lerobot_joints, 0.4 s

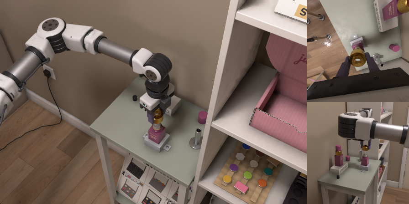R joints -25 96 86 100 84 93 10, 705 -218 170, 1 1 -100, 100 7 1, 44. Torso joints 632. Camera 217 -721 1095, 43 46 -77, 73 -68 0
{"j1.pos": -25.0, "j2.pos": 95.9, "j3.pos": 86.2, "j4.pos": 100.1, "j5.pos": 84.0, "j6.pos": 93.0, "j7.pos": 10.3, "grip.pos": 40, "t1.pos": 632.5}

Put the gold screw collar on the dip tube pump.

{"j1.pos": -25.1, "j2.pos": 95.4, "j3.pos": 86.5, "j4.pos": 100.0, "j5.pos": 84.2, "j6.pos": 92.6, "j7.pos": 10.5, "grip.pos": 36, "t1.pos": 632.4}
